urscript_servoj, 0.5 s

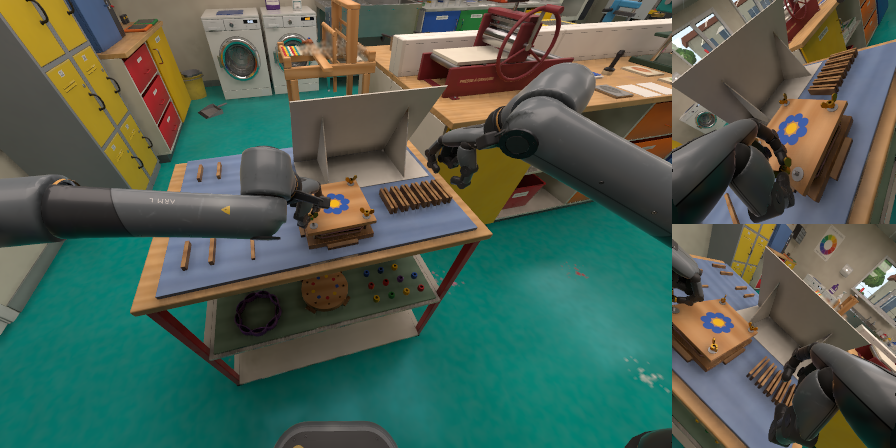R joints 39 77 -25 121 73 -70 27, 574 -240 189, 1 0 -100, 92 39 0, 17, tips 17 23 108, 26 70 109, 6 44 74, -13 40 66. L joints 78 65 -84 128 48 -63 78, 542 56 99, 1 -1 -100, -97 26 -1, 1, tips 17 -33 107, 25 -56 109, 6 -45 63, -13 -42 57. Torso joints 565. Base. Head 0 47. Camera 130 -1 519, 68 -1 -73, -1 -100 0
servoj([0.6835, 1.3437, -0.4430, 2.1177, 1.2828, -1.2288, 0.4775]) # right
rq_move(209) # right
set_thumb([0.017, 0.023, 0.108]) # right
set_index([0.026, 0.070, 0.109]) # right
set_middle([0.006, 0.044, 0.074]) # right
set_ring([-0.013, 0.040, 0.066]) # right
servoj([1.3674, 1.1428, -1.4664, 2.2317, 0.8347, -1.0933, 1.3572]) # left
rq_move(252) # left
set_thumb([0.017, -0.033, 0.107]) # left
set_index([0.025, -0.056, 0.109]) # left
set_middle([0.006, -0.045, 0.063]) # left
set_ring([-0.013, -0.042, 0.057]) # left
set_torso([0.565])
set_base([0.000, 0.000, 0.0000])
set_head([-0.0085, 0.8189])

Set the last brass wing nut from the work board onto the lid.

rq_move(208) # right
set_middle([0.006, 0.044, 0.075]) # right
servoj([1.3378, 1.1131, -1.4835, 2.2144, 0.7786, -1.0881, 1.3800]) # left
rq_move(255) # left
set_thumb([0.019, -0.041, 0.103]) # left
set_index([0.025, -0.048, 0.104]) # left
set_base([0.000, 0.000, 0.0001])
set_head([-0.0061, 0.8186])
